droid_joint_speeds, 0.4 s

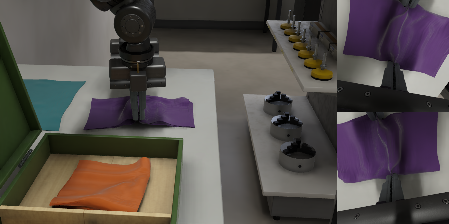R joints 59 8 -101 76 -63 -22 38, 430 -44 35, -4 9 -100, 90 43 0, 2. L joints 60 12 -111 93 -58 -32 102, 374 71 34, 4 -8 -100, -90 -44 0, 2. Torso joints 944. Base. Camera 51 802 432, 30 -85 -44, -94 -33 0

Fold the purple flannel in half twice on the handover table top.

[0.13, 0.03, 0.10, 0.16, -0.16, 0.01, 0.17, 1.00, 0.20, 0.02, 0.03, 0.19, -0.18, 0.06, 0.18, 0.99, 0.001, 0.000, 0.000, 0.000]
